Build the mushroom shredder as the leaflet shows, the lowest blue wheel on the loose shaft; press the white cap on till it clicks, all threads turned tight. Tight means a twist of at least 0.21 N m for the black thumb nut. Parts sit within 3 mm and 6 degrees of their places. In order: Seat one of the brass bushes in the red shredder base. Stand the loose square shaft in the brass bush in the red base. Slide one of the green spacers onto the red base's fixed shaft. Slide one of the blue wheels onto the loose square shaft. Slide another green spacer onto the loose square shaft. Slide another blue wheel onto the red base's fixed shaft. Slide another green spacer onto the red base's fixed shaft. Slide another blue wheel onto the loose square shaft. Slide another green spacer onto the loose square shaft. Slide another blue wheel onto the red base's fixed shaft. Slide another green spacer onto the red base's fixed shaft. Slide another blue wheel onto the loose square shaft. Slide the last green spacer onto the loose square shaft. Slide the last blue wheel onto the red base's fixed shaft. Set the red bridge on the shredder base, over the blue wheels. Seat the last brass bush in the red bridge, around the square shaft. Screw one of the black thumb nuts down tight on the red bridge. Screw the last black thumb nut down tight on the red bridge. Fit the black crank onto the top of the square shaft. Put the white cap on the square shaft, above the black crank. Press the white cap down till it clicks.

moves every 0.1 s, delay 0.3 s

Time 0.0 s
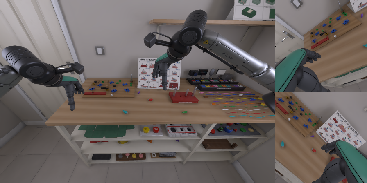C535 R526549339500600501482499598096t515488623i521606624m504606625r487607622l472604602e603536289 L433565329500600501518501402096t515512623i521394624m504394625r487393622l472396602e387561251 E489531

hold
R500496499 L500496500
R500488499e498493500 L500488499e507499502
R500481499e498485498 L500480499e511495502
R500478499e499480497 L500477499e511489500
R500482499e499482497 L501483499e509491500
R500489501e499489499 L500489500e509497501
L500498501e507504502
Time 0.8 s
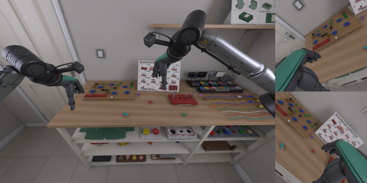C534 R526548340500600501482499598096t515488623i521606624m504606625r487607622l472604602e602539290 L432564330500600501518501402096t515512623i521394624m504394625r487393622l472396602e389565253 E489531

Le504505501
hold
hold
hold
E495499
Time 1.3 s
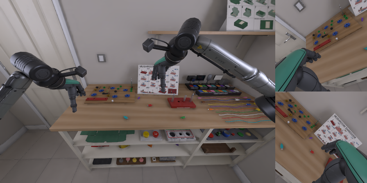C533 R525550342500600501482499598096t515488623i521606624m504606625r487607622l472604602e601540291 L432567332500600500518500402096t515512623i521394624m504394625r487393622l472396602e393570255 E489531

E474497
R500500500 E442492
E409488
E389485
E386485
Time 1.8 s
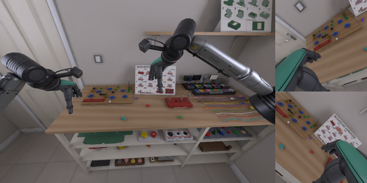C533 R519550343500600501477499597096t515488623i521606624m504606625r487607622l472604602e598540297 L426567328500600501524501403096t515512623i521394624m504394625r487393622l472396602e391570249 E486530

E403487
E436492
hold
hold
hold
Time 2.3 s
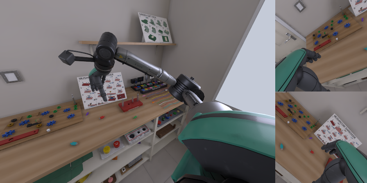C528 R454553335500600501430499571096t515488623i521606624m504606625r487607622l472604602e546542336 L383569274500600501571501429096t515512623i521394624m504394625r487393622l472396602e394572188 E455526

hold
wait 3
E508514
E523539
E539565
E546576
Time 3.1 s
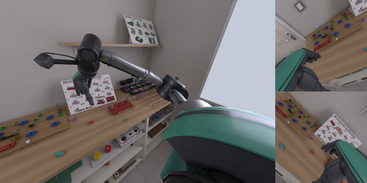C528 R446553331500600501425499566096t515488623i521606624m504606625r487607622l472604602e537542339 L380569265500600501576501435096t515512623i521394624m504394625r487393622l472396602e397572181 E451526

E539564
hold
hold
hold
hold
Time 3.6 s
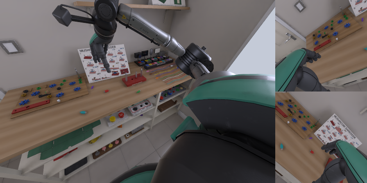C545 R466545341500600501437499578096t515488623i521606624m504606625r487607622l472604602e557535333 L389561288500600501563501423096t515512623i521394624m504394625r487393622l472396602e391565202 E461542

hold
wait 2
R497509510500504500500t500505501i500495501m500495500r500495500l500497502
R494520521500509500500t500510501i500490501m500489500r500489500l500492504
R491530529499512500500t500511501i500488501m500488500r500488500l500491504
R490534534499514500500t500513500i500488500m500488500r500488500l501492504
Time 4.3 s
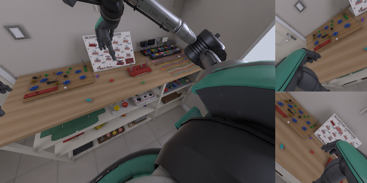C548 R470544343500600501440499580096t515488623i521606624m504606625r487607622l472604602e561533332 L391560293500600501560501420096t515512623i521394624m504394625r487393622l472396602e390563207 E463546

R491530531500513500500t500512500i500489500m500488500r500488500l501494503
R493524524501510500500t500512500i500489500m500488500r500488500l500490502
R496513513501506500500t500511500i500489500m500488500r500489500l500491502
R499504504t501514499i500494500m500497500r500495500l500493500
Rt500499500i500499500m500499500l500499500
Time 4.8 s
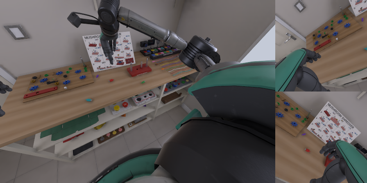C548 R466558358500600499458501591068t515505624i521588626m504589625r488589622l472593608e557538332 L391560293500600501560500420096t515512623i521394624m504394625r487393622l472396602e390563206 E463546

Rt499500500i500499500m500498500r500498500l500496500
Rt501516497i500488498m500493499
Rt500501500i500498500m500498500l500499500
Ri500503500
Rt499485502i501514502m500507501r500494498l500499500
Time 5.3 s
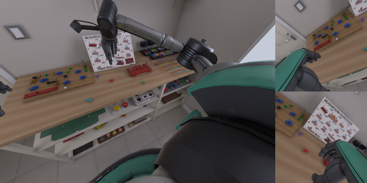C548 R465562362500600500463500593049t515515624i521579626m504580625r488579622l472583609e555539333 L391560293500600501560501420096t515512623i521394624m504394625r487393622l472396602e390563207 E463546

Rt500480501i501517501m501515501r501477487l502483498
Rt500479500i502523499m502520501r502466468l506464484
Rt500479498i502520498m502520500r502472453l506461462
Rm501515499r502486464l503478457
Rt500492499l501494469
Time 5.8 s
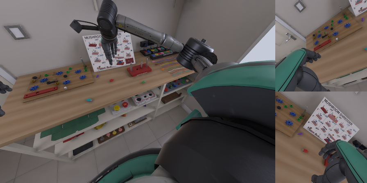C548 R465562362500600500463500593060t515510625i522586627m504584626r488568618l473576609e555539333 L391560293500600501560501420096t515512623i521394624m504394625r487393622l472396602e390563207 E463546

Rl500500490
Rr500501495l500500495
B501500501
Rr500500498l501500498 B504500504
Rr500500499l501501500 B510500511
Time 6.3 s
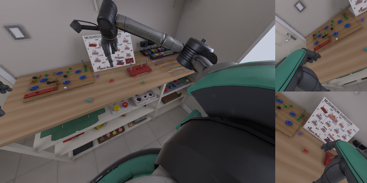C548 R465562362500600500463500593096t515488623i524606624m506606626r490539571l479538562e555539333 L391560293500600501560501420096t515512623i521394624m504394625r487393622l472396602e390563207 E463546

B516501518
B522502524
B527502529
L497501501 B532502533
B535502537
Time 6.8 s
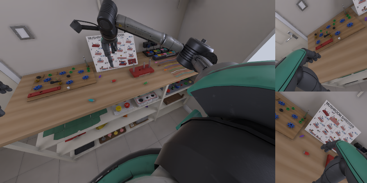C548 R465561362500600501463499593096t515488623i524606624m506606626r490540567l479539560e554539333 L391560293500600501560501420096t515512623i521394624m504394625r487393622l472396602e389563207 E463546

B536503540
B537503541
B538503541
B538503541
B536503539
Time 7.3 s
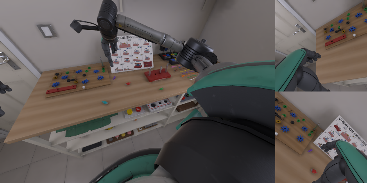C548 R465562362500600500463500593096t515488623i524606624m506606626r490540566l479539560e555539333 L391560293500600501560501420096t515512623i521394624m504394625r487393622l472396602e390563206 E463546

B532502535
L501499499 B528502531
B524502526
B519501520
B513500514
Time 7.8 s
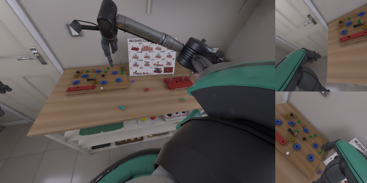C548 R465562361501600500463500593096t515488623i524606624m506606626r490540566l479539560e556539332 L391560293500600500560500420096t515512623i521394624m504394625r487393622l472396602e390563206 E463546

B506500507
hold
hold
hold
hold
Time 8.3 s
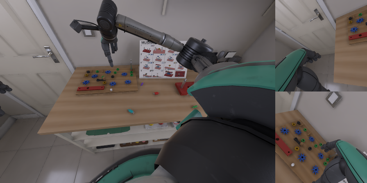C548 R465562361501600500463500593096t515488623i524606624m506606626r490540566l479539560e556539332 L391560293500600500560500420096t515512623i521394624m504394625r487393622l472396602e391563206 E463546

hold
hold
hold
hold
hold
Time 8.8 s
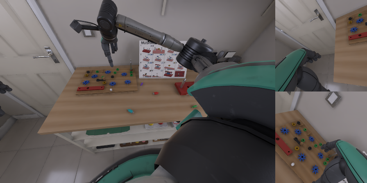C548 R465562362500600500463500593096t515488623i524606624m506606626r490540566l479539560e555539333 L391560293500600501560501420096t515512623i521394624m504394625r487393622l472396602e390563207 E463546

R500501501t500501500i500498501
R498507507500503500500t500506501i500491501m500494499
R496514514500506500500t500512502i500486501m500488500
R493521521500509500500t500515501i500488500m500488500
R492525526500511500500i500490499m500488500
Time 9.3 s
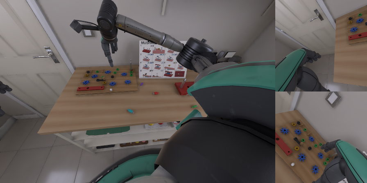C548 R465562362500600500463500593096t515487623i524605624m506606626r490540566l479539560e555539333 L391560293500600501560501420096t515512623i521394624m504394625r487393622l472396602e390563207 E463546

R492527527500511500500i500489500m500488500
R493525525500511500500t500501498i500488500m500488500
R494520520501509500500t500501498i500494500m500489500
R495513514501506501500t500507500i500496500m500495500
R498507507t500512500i500498500m500497500
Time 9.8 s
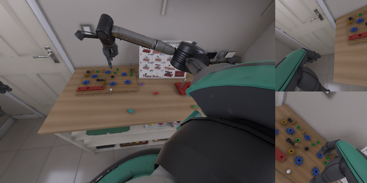C548 R462573373500600499479501598067t515505626i523586625m506588625r490540566l479539560e549542333 L391560293500600501560501420096t515512623i521394624m504394625r487393622l472396602e390563207 E463546

R500502502500501500500t501513500i500492500m500494499r500500499l500500499
Rt500500499i500499500m500499500l500499500
Rt500501500
R500501500501501500500
R502506501501505500500
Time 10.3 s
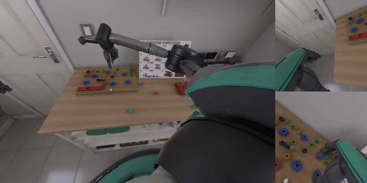C548 R460580380500600500488500599046t515515625i523576625m506577625r490540566l479539560e544544333 L391560293500600501560501420096t515512623i521394624m504394625r487393622l472396602e390563207 E463546

R503513503500509500500
R505518505500514500500
R506522506500517500500
R506524507500518500500
R505524506500518500500
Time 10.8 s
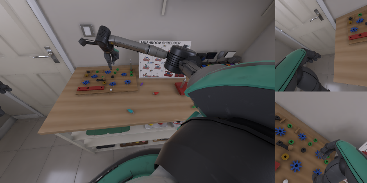C548 R460583381500600500495500600046t515516624i524577625m506577625r490540566l479539560e543545333 L391560293500600501560501420096t515512623i521394624m504394625r487393622l472396602e390563207 E463546

R505520505500516500500
R504515504501512499500
R502508502501506499500
R501502500500502500500
hold
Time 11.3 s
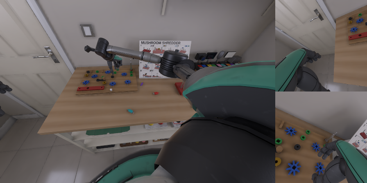C548 R463595384500600500527500596046t515516625i524577625m506577625r490540566l479539560e537549332 L391560293500600501560501420096t515512623i521394624m504394625r487393622l472396602e390563207 E463546

hold
B501501500
B505508500
B511521500
B519534499
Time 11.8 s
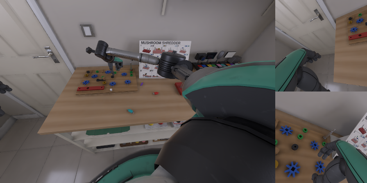C548 R464597385500600500533500594046t515516625i524577625m506577625r490540566l479539560e536550331 L391560293500600501560501420096t515512623i521394624m504394625r487393622l472396602e390563207 E463546

R492500498 B524543499
B526546500
B524542500
B519533499
Rl500501500 B511520499
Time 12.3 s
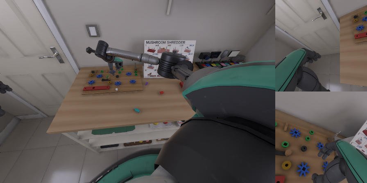C548 R464597385499600500533500595046t515516625i524577625m506577625r490540566l479539560e535550331 L391560293499600501560501420096t515512623i521394624m504394625r487393622l472396602e389563207 E463546

hold
hold
Rr500500501
hold
hold
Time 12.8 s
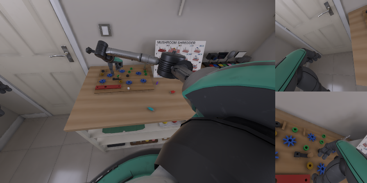C548 R464597385501600501533499595046t515516625i524577625m506577625r490540566l479539560e538550331 L391561293501600501560500420096t515512623i521394624m504394625r487393622l472396602e391563207 E463546

hold
hold
hold
hold
hold
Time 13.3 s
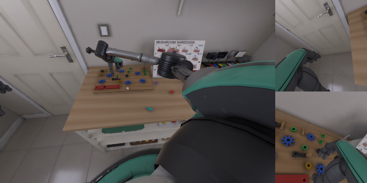C548 R464597384500600500533500595046t515516625i524577625m506577625r490540566l479539560e537550331 L391560293500600501560500420096t515512623i521394624m504394625r487393622l472396602e390563207 E463546

R501505501500504500500
R502511503500509500500
R504516505500513500500
R506518506500515500500e487499498
R507517506500516500500e486498498
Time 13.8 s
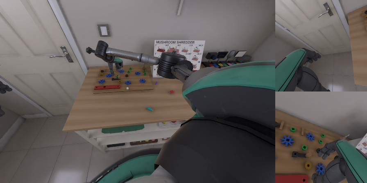C548 R464598385500600500535500594046t515516625i524577625m506577625r490540566l479539560e535550331 L391560293500600501560501420096t515512623i521394624m504394625r487393622l472396602e390563207 E463546

R506515506500516500500
R506520505500516500500
R505522505500514500500
R503523504500509500500
R501521502500504500500
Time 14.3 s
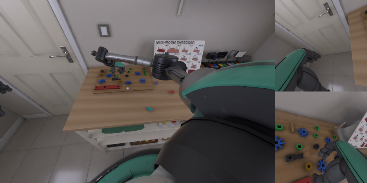C548 R467607388500600500559500581046t515516625i524577625m506577625r490540566l479539560e528552330 L391560293500600501560501420096t515512623i521394624m504394625r487393622l472396602e390563207 E463546

R501513500
hold
hold
hold
hold
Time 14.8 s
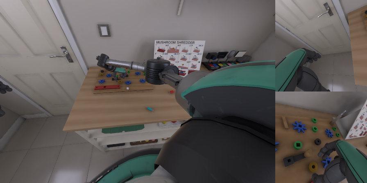C548 R469618390500600500570500571046t515516625i524577625m506577625r490540566l479539560e522555327 L391560293500600501560501420096t515512623i521394624m504394625r487393622l472396602e390563207 E463546

hold
hold
R499499500
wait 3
R500501500
R500503499
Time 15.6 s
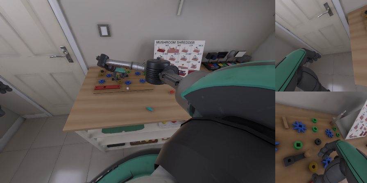C548 R468618390500600500570500571046t515516625i524577625m506577625r490540566l479539560e522555327 L391560293500600501560501420096t515512623i521394624m504394625r487393622l472396602e390563207 E463546

R500504499500500499500
R500505500
R499505500
R500505500
R500505500
R500505499
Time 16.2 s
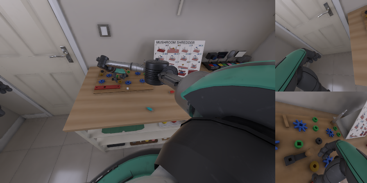C548 R468620390501600500570500571046t515516625i524577625m506577625r490540566l479539560e521556326 L391560293500600501560501420096t515512623i521394624m504394625r487393622l472396602e390563207 E463546

R500505499
R500505500
R500505500
R500505500
R500505500
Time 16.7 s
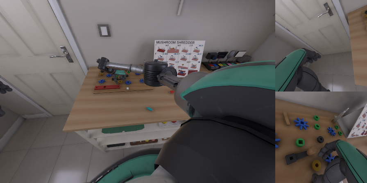C548 R468623390500600500570500571046t515516625i524577625m506577625r490540566l479539560e520557326 L391560293500600501560501420096t515512623i521394624m504394625r487393622l472396602e390563207 E463546

R500505500
R501505500
R500500500
hold
R500500500
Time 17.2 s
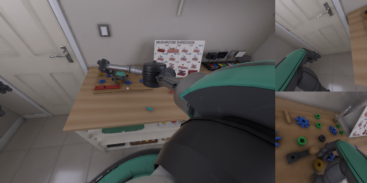C548 R468625390500600500570500571046t515516625i523577625m506577625r490540566l479539560e519557325 L391560293500600501560501420096t515512623i521394624m504394625r487393622l472396602e390563207 E463546

hold
hold
hold
R500499500
R500498500
hold
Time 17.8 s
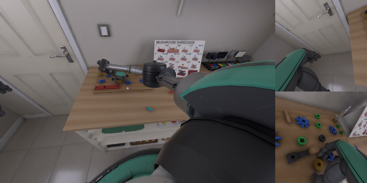C548 R468625390500600500570500571046t515516625i524577625m506577625r490540566l479539560e519557325 L391560293500600501560501420096t515512623i521394624m504394625r487393622l472396602e390563207 E463546

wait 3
Rt500503500i500497500m500497500
Rt500509500i500492500m500492500
Rt500512500i500488500m500488500
Rt500512500i500488500m500488500
Rt500502500i500498500m500498500
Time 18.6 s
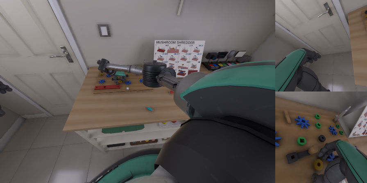C548 R468625390500600500570500571043t515518625i523575625m506576625r490540566l479539560e519557325 L391560293500600501560501420096t515512623i521394624m504394625r487393622l472396602e390563207 E463546

Rt500504498i500499499m500500499r500500499l500500499
Rt501509497i499497498m500499498r500500497l500500497
Rm500497499l501500497
Ri499494499m500496499r500500497
Rr500500497l501501498
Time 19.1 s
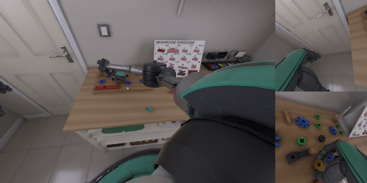C548 R468625390500600500570500571025t515527624i524567625m506566625r490540566l479539559e519557325 L391560293500600501560501420096t515512623i521394624m504394625r487393622l472396602e390563207 E463546

Rr500500497l500500498
Rr500500497l500500498
Rr500500497l500500498
R500497500
R501486500500501500500t501508498r500501497l500501498
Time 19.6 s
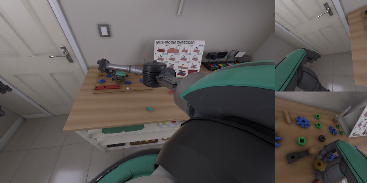C548 R468625390500600500570500571023t515528624i524567625m506565625r490540561l479540555e519557325 L391560293500600501560501420096t515512623i521394624m504394625r487393622l472396602e390563207 E463546

R503473500500502500500
R509464500500506500500
R516460500500511500500r499501499l500501498e514480510
R522464500500515500500
R525469501500517500500
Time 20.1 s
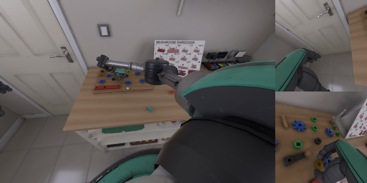C548 R469617389500600500572500570023t516528624i524567625m506565625r491541557l479541552e521555326 L391560293500600501560500420096t515512623i521394624m504394625r487393622l472396602e390563207 E463546

R526473501499518500500r500502499e512484506
R526473501499518500500e511482506
R526472501499518500500e511482505
R526472501500517500500e511481505
R526472500500517499500e510477504
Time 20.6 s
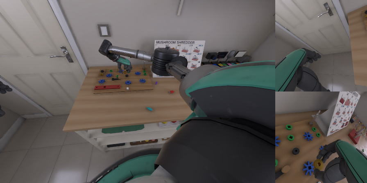C548 R482599390500600500589500545023t516528624i524567625m506565625r490542556l478542551e529546331 L391560293500600501560500420096t515512623i521394624m504394625r487393622l472396602e390563207 E463546

R525473500500517499500e509471503
R522477501499515500500e506470502
R517482501499512500500e505478500
R509489501500507500500e501487500
Re501495499
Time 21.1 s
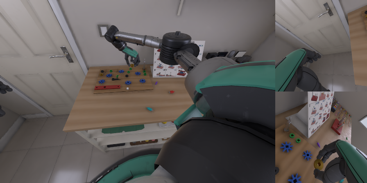C548 R495585390500600501599500515023t516528624i524567625m506565625r490543556l478542550e535534333 L391560293500600501560501420096t515512623i521394624m504394625r487393622l472396602e390563207 E463546

R500499500
R500500499
B500499499
B500496492
B499488480
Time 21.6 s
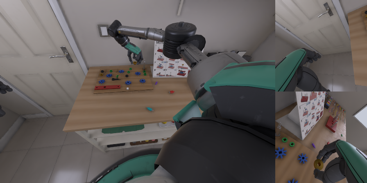C548 R499582390500600500600500506023t516528624i524567625m506565625r490543556l478542550e536528333 L391560293500600501560501420096t515512623i521394624m504394625r487393622l472396602e390563207 E463546

B499479465
B498471452
R506502504 B497466442
B496461434
B496458429
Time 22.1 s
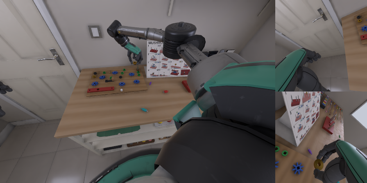C548 R499581391501600501600499506023t516528624i524567625m506565625r490543556l478542550e534528334 L391561293501600501560501420096t515512623i521394624m504394625r487393622l472396602e390564204 E463546

B496458428
B495459430
B496462434
B497466442
Rt500507499 B498473453
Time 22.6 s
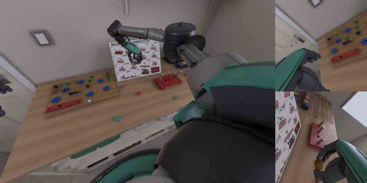C548 R499582390500600500600500506023t516528624i524567625m506565625r490543556l478542550e532528333 L391560293500600500560500420096t515512623i521394624m504394625r487393622l472396602e388563202 E463546

B498480466
B499489480
hold
hold
hold
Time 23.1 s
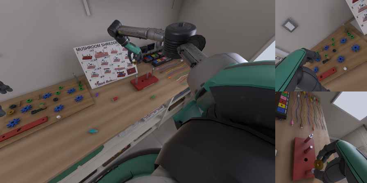C548 R499582390500600500600500506023t515527624i524566625m506565625r490543556l478542550e534528333 L391560293500600500560500420096t515512623i521394624m504394625r487393622l472396602e388563205 E463546

hold
hold
hold
hold
hold
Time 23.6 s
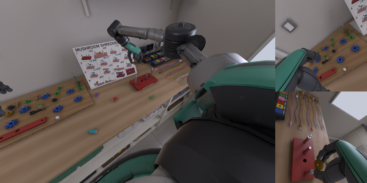C548 R499582391500600500600500506023t515527624i524566625m506565625r490543556l478542550e537528334 L391560293500600501560500420096t515512623i521394624m504394625r487393622l472396602e390563207 E463546

hold
hold
R507507500500505500500
R514514500500509500500e505500500
R519518501500513500500e504497500
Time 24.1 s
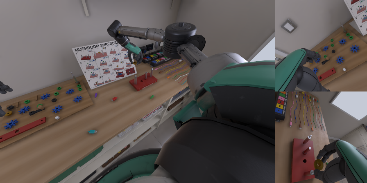C548 R499582391500600500600500506023t515527624i524566625m506565625r490543556l478542550e537528334 L391560293500600501560501420096t515512623i521394624m504394625r487393622l472396602e390563207 E463546

R520518501500515500500e503499500
R515520500500511500500e502502500
R508520500500506500500e501504499
R503512500
hold
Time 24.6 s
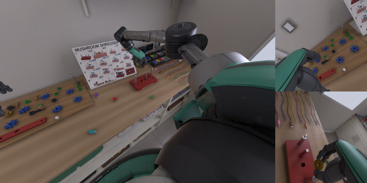C548 R507591390500600500599500486023t515527624i524566625m506565625r490543556l478542550e538528334 L391560293500600501560501420096t515512623i521394624m504394625r487393622l472396602e390563206 E463546

hold
hold
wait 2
R508503501
R515506502500500501500
R512505502
